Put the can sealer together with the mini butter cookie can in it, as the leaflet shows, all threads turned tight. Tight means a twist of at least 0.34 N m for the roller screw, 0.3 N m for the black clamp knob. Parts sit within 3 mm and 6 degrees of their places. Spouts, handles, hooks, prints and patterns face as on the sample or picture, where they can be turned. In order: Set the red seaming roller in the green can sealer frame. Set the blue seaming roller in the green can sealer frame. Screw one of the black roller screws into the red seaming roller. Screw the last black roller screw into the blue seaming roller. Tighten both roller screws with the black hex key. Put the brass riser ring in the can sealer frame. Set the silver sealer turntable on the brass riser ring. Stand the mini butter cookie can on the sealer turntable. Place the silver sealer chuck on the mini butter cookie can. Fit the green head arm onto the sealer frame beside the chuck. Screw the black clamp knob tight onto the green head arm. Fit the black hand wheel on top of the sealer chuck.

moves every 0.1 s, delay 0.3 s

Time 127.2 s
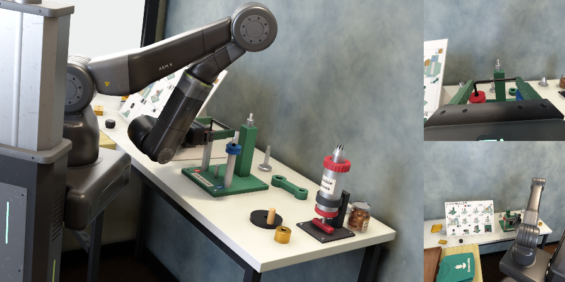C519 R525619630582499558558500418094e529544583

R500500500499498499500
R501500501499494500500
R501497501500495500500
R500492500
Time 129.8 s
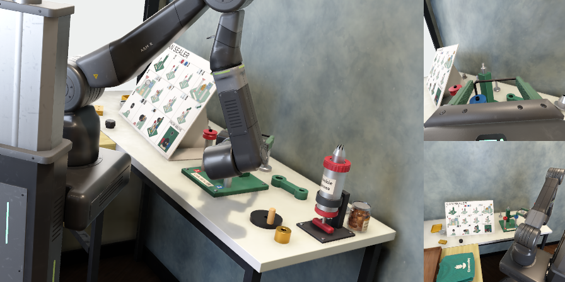C519 R544616612535500594594500465094e512522560

R499502502
R499501502
R499501503
R499500503
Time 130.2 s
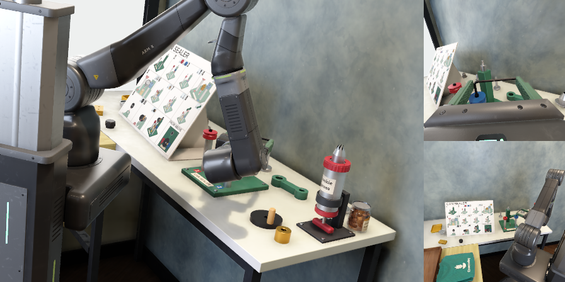C519 R544618612535500594594501465094e514524559

R499501502
R499502501
hold
hold
R499500499500505500500
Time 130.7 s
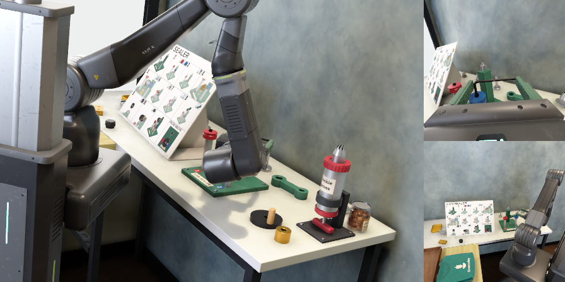C519 R544619613535500594594501465094e514525559

R498500497500510500500
R497500497500512499500
R497500497500512499500
R497500497500512500500
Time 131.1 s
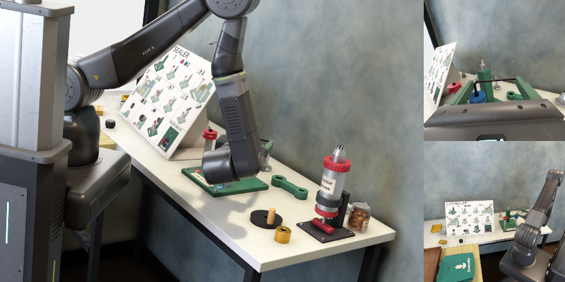C519 R544619612538500593593501462094e514525559

R497500497499512501500
R497500497499512501500
R497500498500512500500
R497500498500512500500
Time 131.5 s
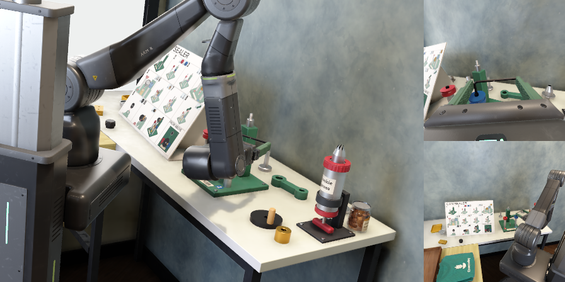C519 R543619610554499584584501446094e514526556

R497500498500511500500
R498500499500507500500
hold
R499500501500502500500
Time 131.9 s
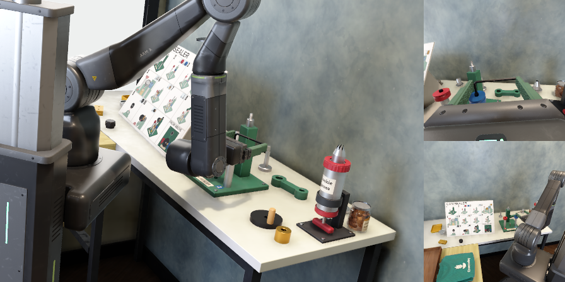C519 R542619609568500573573500432094e514526555

hold
hold
R499500500500503500500
R498500500500505500500
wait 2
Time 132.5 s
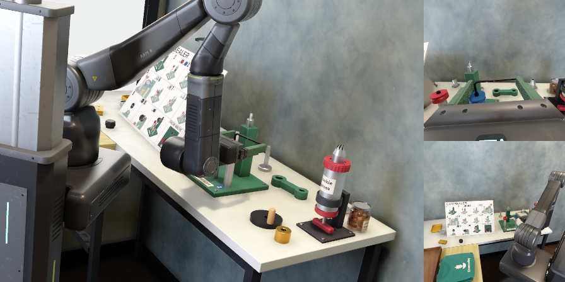C519 R541619608571500570570501429093e514527554

hold
R500500502500498500500
R501499503500494500500
R501495503500495499500
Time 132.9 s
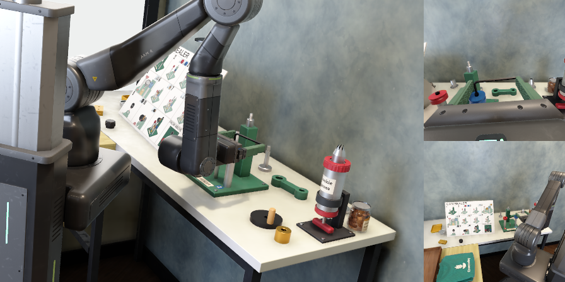C519 R541619608573500568568501427093e515528554

R500491502
R501487501499499501500
R502486501498498502500
R502491501497495502500
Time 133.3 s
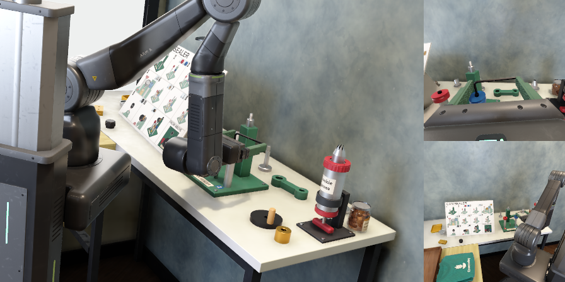C519 R542619609569500572572501431093e513526555

R503497501496494503500
R503500502495493504500
R503502502495493504500
R504504502494491505500
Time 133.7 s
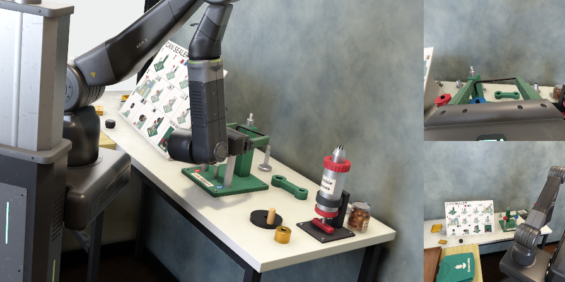C519 R542614609566503575575501434093e507518557

R505505502491489506500
R506508501489486506500
R507510501487484506500
R508512501485483506500
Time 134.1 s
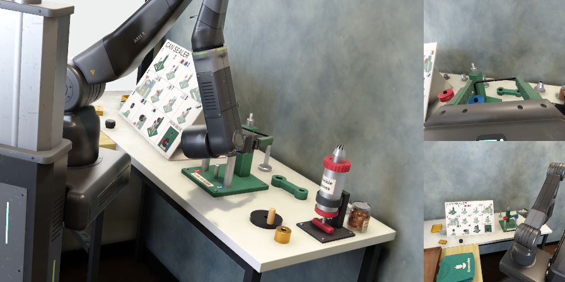C519 R544615609556513582582501443093e503513560

R507513501484482506500
R507513500483482505500
R507513499483481504500
R507513498483481502500
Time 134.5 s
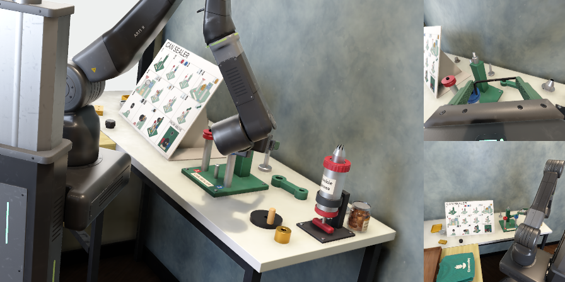C519 R548619609534533588593500464093e501509567

R508513497482481501500
R508513497482481500500
R508512497482480498500
R509512496481480496500
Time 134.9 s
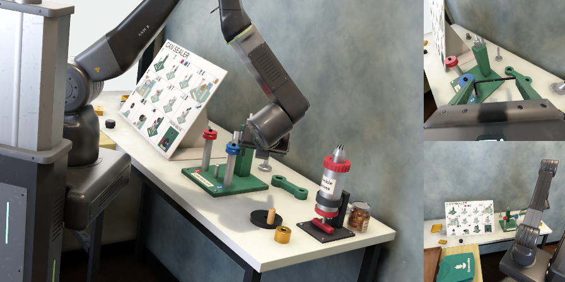C519 R551625609507556582600500492093e503510574

R509512496481480495500
R510512495482479494500
R511512494482478493500
R512511494482478491500
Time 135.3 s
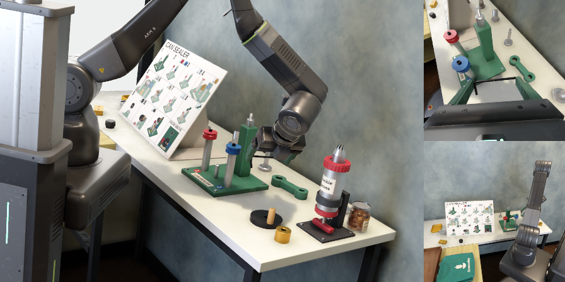C519 R555631607486577562598500522093e506512583

R512511495482478489500
R513511495483477486500
R514510495484475485500
R514509495487472485500
